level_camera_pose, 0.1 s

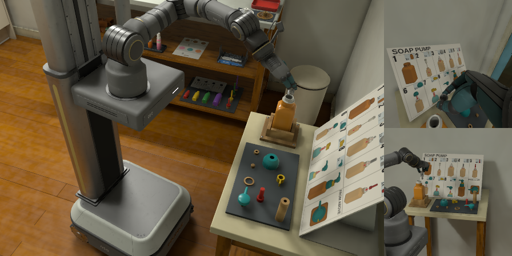R 307 596 839, 63 77 10, 16 -1 -99, 8, tips 13 23 105, 14 48 106, 6 38 54. Base. Camera 812, 2 68 74, 100 -3 0
R577649460563577510516499401008t500500500i500500500m500500500 B500500500

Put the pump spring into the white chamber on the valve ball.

R578653465563577509515499401000t500510498i501490497
